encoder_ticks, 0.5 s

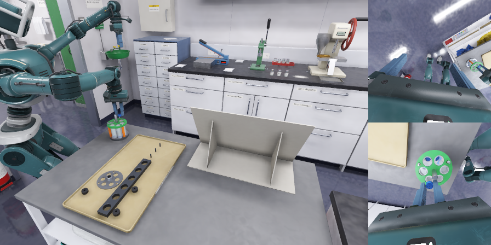R joints 98 49 -102 111 -88 82 -11, 429 -199 124, 0 0 -100, -95 30 0, 18. L joints 119 30 -90 60 -75 115 -146, 531 233 405, 0 0 -100, 0 -100 0, 110. Torso joints 373. Base. Camera 388 -1202 592, 33 81 -49, 92 -38 -2
3158,2603,885,3306,1051,2982,1920,18,3400,2387,1025,2729,1199,3354,381,110,373,0,0,2048

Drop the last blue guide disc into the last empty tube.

3146,2603,881,3305,1038,2972,1919,15,3400,2387,1025,2728,1199,3354,381,110,373,0,0,2048
